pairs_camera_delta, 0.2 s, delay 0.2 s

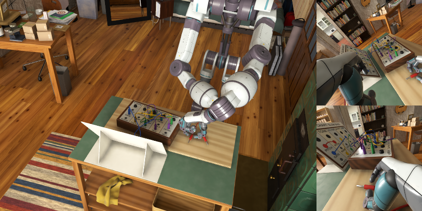R 196 190 1665, -32 95 1, -91 -31 29, 12, tips 24 35 133, 26 81 135, 9 54 93. L 167 135 1382, -5 76 65, 93 27 -25, 35, tips 23 -20 140, 23 -96 141, 9 -54 93. Base. Camera 2044, 4 -75 -66

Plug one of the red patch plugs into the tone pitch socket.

R: position x=-2 y=+9 z=+4 rotation rx=+0.0 ry=+0.0 rz=-0.1 thumb thumb_x=+0 thumb_y=+0 thumb_z=+0 index index_x=+0 index_y=+0 index_z=+0 middle middle_x=-1 middle_y=+0 middle_z=+0 | L: position x=+0 y=+0 z=+0 grip=+1 thumb thumb_x=-1 thumb_y=+0 thumb_z=+0 index index_x=+0 index_y=+0 index_z=+0 middle middle_x=+0 middle_y=+0 middle_z=+0 | base forward=+0 left=+0 turn_left=+0.0
